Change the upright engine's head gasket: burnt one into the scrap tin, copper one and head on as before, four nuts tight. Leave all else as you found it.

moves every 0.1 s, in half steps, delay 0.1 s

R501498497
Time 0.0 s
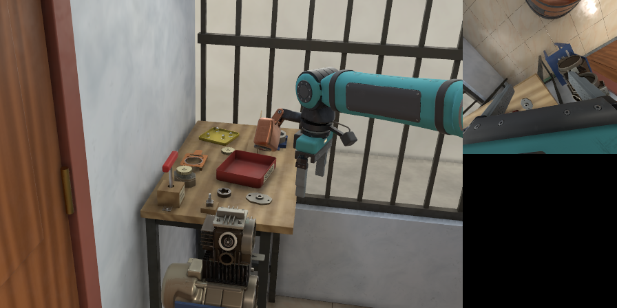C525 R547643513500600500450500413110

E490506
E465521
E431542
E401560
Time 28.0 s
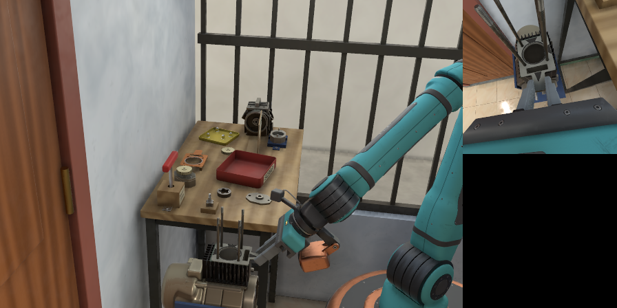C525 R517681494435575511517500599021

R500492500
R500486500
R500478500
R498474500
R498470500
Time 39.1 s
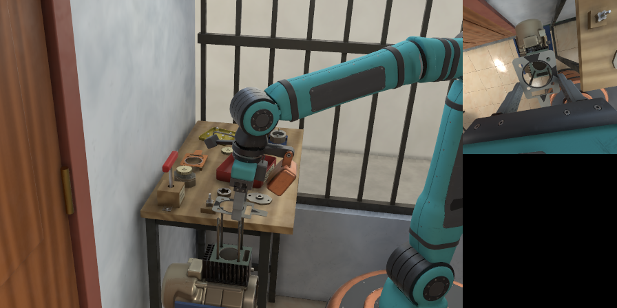C525 R506650496490599501517500599071

R505490530500514500500
R506482562500530500500
R511482604500550498500
R515490632499564496500
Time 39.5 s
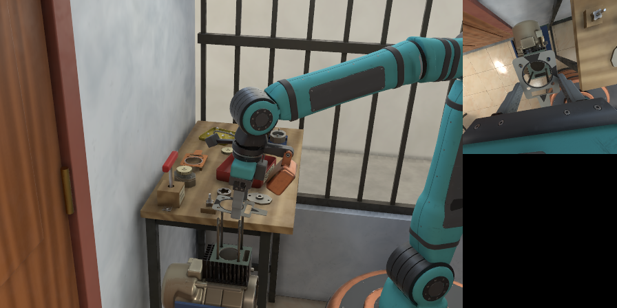C525 R506650499490599502523500597071

R516500650499574496500
R517506658498578496500
R516510660498580497500
R517512660499580496500
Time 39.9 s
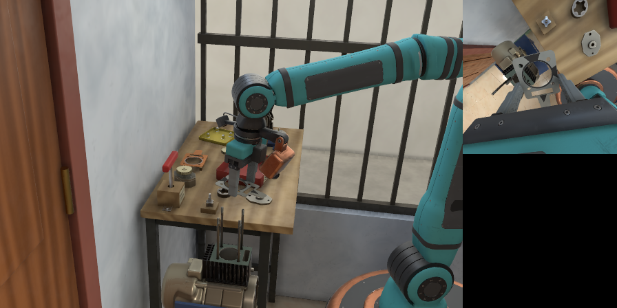C525 R508649526494600504563501578071

R518514659499578496500
R517514658498578496500
R516514657498578499500
R515514658498580499500
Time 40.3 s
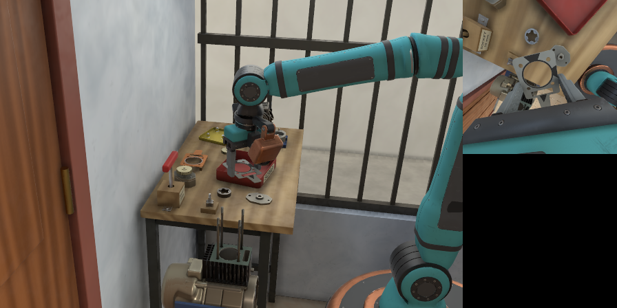C525 R511652552498600503591500542071

R515516657498580499500
R515518658496578499500
R515522656498578500500
R515528651498574500500
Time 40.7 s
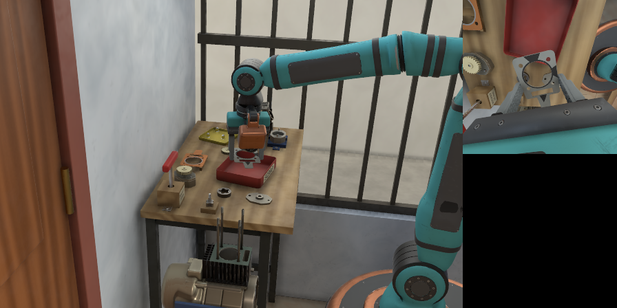C525 R513655578500600501600500498071

R511538622498562500500
R508546588498544500500
R505536548501524502500
hold
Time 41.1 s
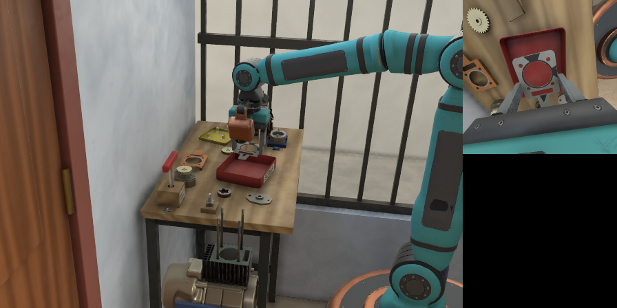C525 R514661596500600499594499467071

hold
R502498499
hold
hold
hold
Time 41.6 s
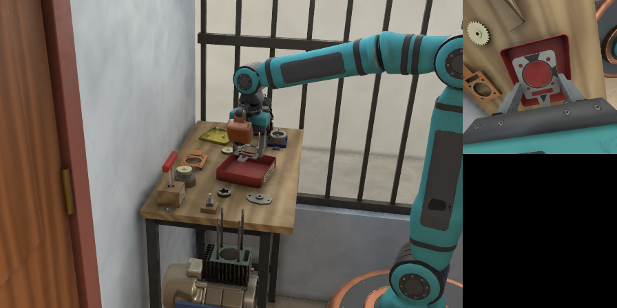C525 R515663599500600500593500463071

hold
R501496497
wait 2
R501524497
R501550497
R501566497
R504564499
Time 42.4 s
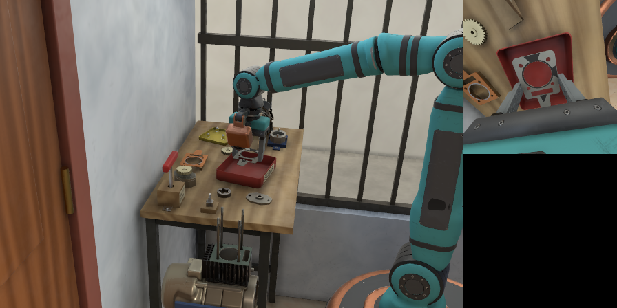C525 R514670599500600500593500463071

R504552499
R504542499
R502524499
hold
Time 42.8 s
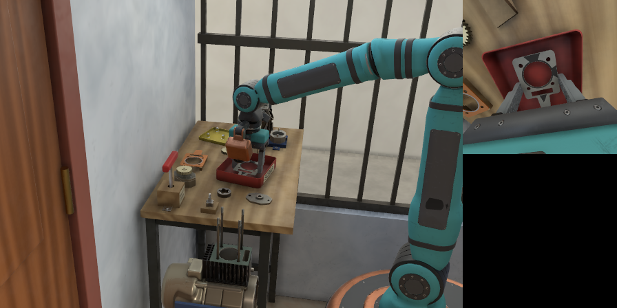C525 R515678599500600500593500463071

hold
hold
R501498497500502500513
hold
hold
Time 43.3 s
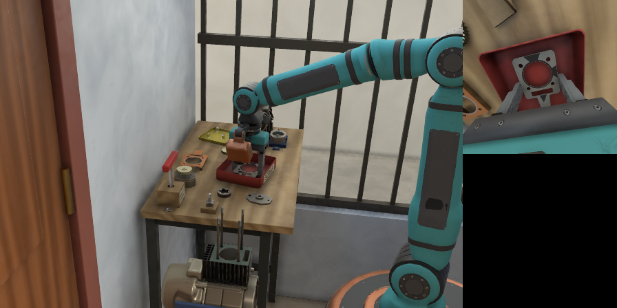C525 R515678599500600500593500462082

R502498499
R502492499
R502464499
R500428500500498500510
R490390502
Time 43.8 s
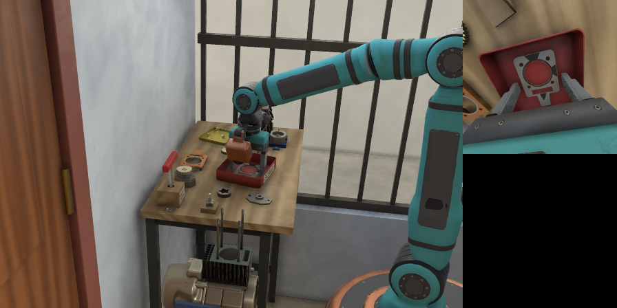C525 R515677599500600500593500462084

R473370507500496500500
R438378518500490500500
R402404530500484500500
R370448541500480500500
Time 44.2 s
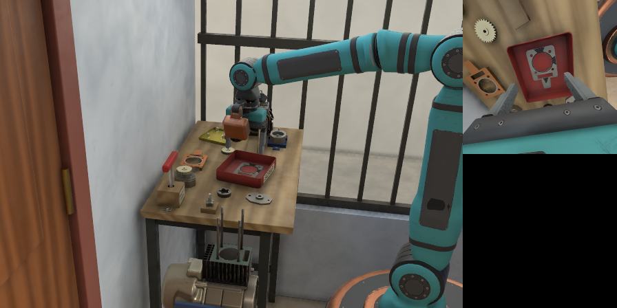C525 R509656601499600500594500465094

R353488546500478500500
R348524544500478500500
R358548543500478500500
R392568531502484500500
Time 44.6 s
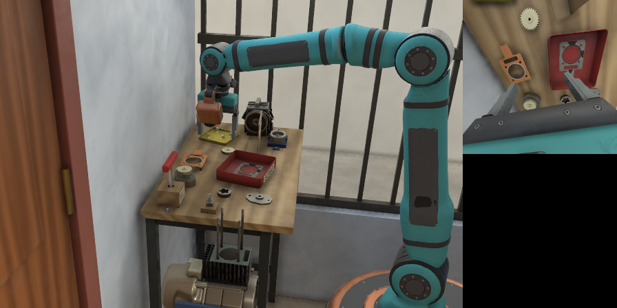C525 R488653607500600500597500476094

R433574521502490502500
R469556508
R490530502500498502500
R498508498
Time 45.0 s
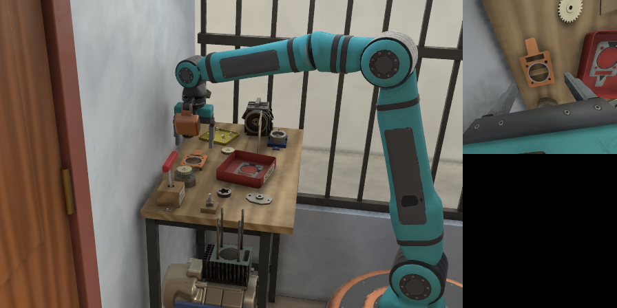C525 R473664612500600500599500483094

hold
hold
hold
R502514498500500500492
R502532500
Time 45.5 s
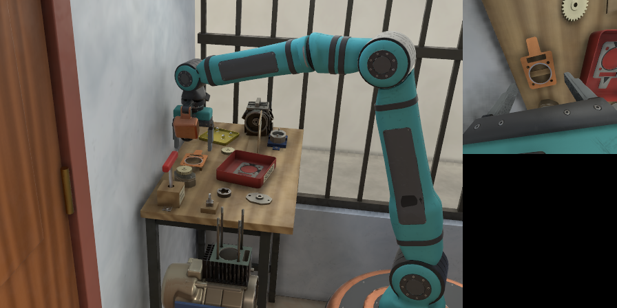C525 R473666612500600500599500483094

R502544500
R502544500
R504538497
R502534498
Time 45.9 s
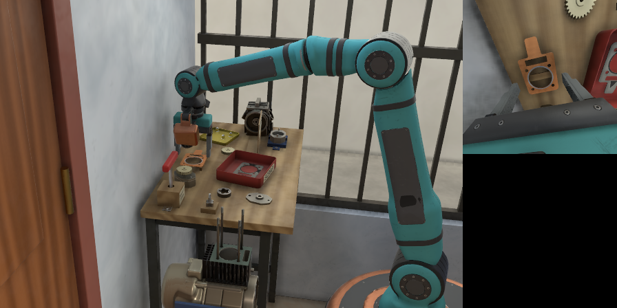C525 R473672612500600500599500483086

R504524497
hold
hold
hold
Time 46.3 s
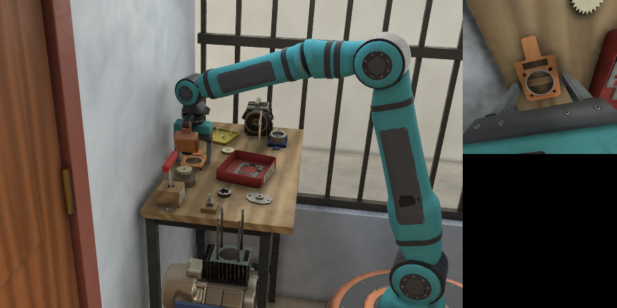C525 R473677612500600500599500483086

R500496498500500500460
R500498498500500500460
R502498498500500500460
R502498500500500502490
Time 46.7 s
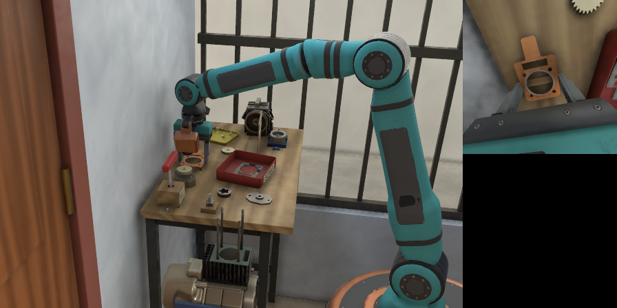C525 R473677612500600500599500483071

R502490500500500502490
R502476500500500500490
R502462498
R502452498
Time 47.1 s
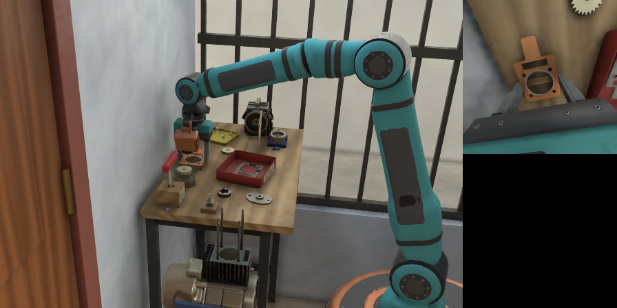C525 R473675612500600500599500483071

R502460498
R502474498
hold
R502494498
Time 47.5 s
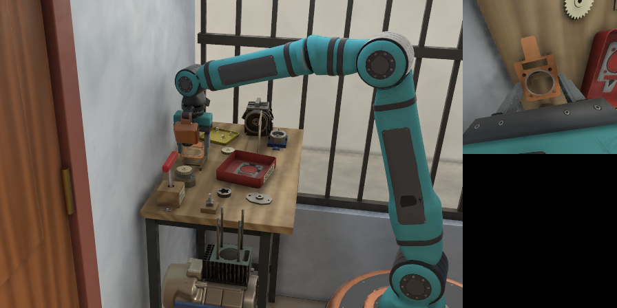C525 R473670612500600500599500483071

hold
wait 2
R502460498
R504426489500504500500
R514404453500518502500
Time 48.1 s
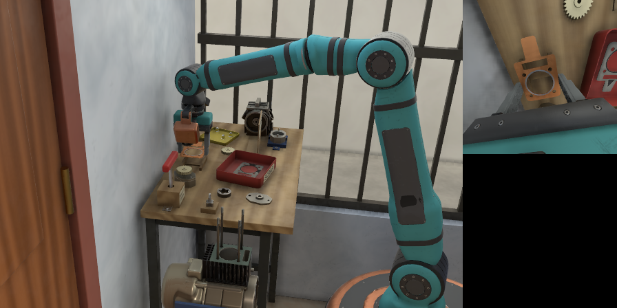C525 R473669612500600500599500483071

R525414408500536502500
R533440367500550500500
R540462343500560500500
R542478333500564500500
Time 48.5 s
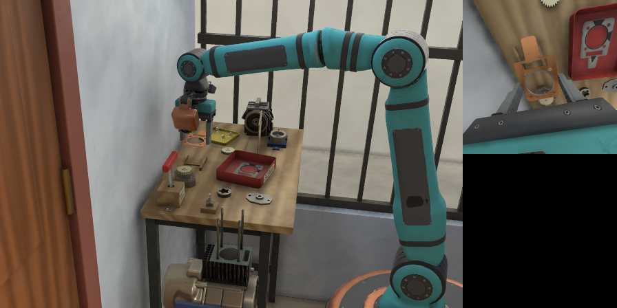C525 R477654597500600500593500464071

R543484330500566500500
R544484330498566501500
R543486331497566500500
R545484331497566500500
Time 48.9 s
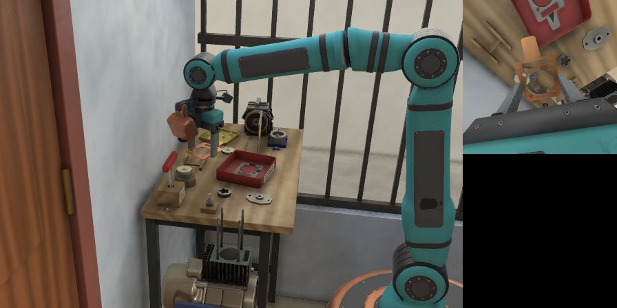C525 R482652572500600501576501435071

R543486330499566499500
R544486330500566500500
R542486329499566502500
R544486331497566501500
